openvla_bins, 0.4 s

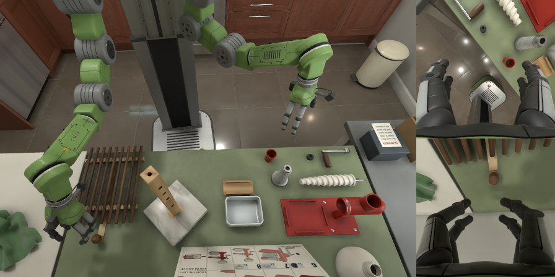R -409 292 662, -10 83 55, 99 14 -2, 52, tips 19 -34 146, 18 34 147, -18 34 147, -18 -34 147. L 329 -83 785, 16 61 78, -63 67 -39, 126, tips 18 74 147, 18 -74 147, -18 -74 147, -18 74 147. Base. Camera 854, -2 -50 -86

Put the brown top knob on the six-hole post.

138 146 152 130 142 129 104 128 128 128 128 128 128 128 128 128 128 128 128 128 128 128 128 128 128 255 128 128 128 128 128 128 128 128 128 128 128 128 128 128 128
